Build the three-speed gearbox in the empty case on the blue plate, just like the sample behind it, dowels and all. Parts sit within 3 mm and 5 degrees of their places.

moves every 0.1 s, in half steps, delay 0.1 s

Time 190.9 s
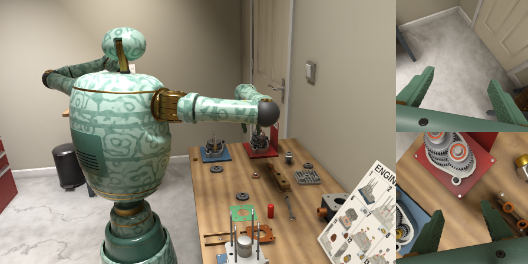C522 R561633583518594529585500448054e556578495 L406593693542571557580500440079e320566630

R595518465504538495500
R594520462504536495500
R594520462503536497500
R593520464503538497500
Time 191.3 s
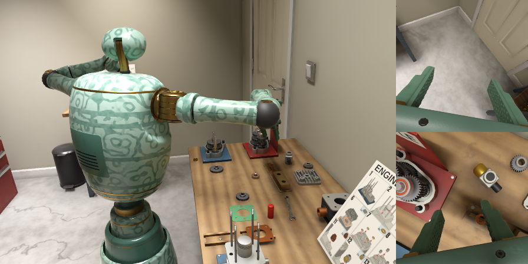C522 R582638575528593525568500426054e555578491 L406593693542571557580500440079e320566630

R593522464501538496500
R593526464502536494500
R590528465502536494500
R586534466502536494500
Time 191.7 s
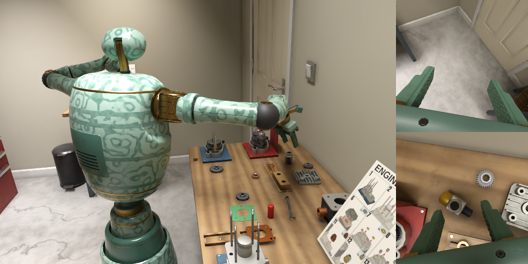C522 R602643567536592518545499411054e555580491 L406593693542571557580500440079e320566630

R577542469501534496500
R553548479501524496500
R524546489501516496500
R508530496
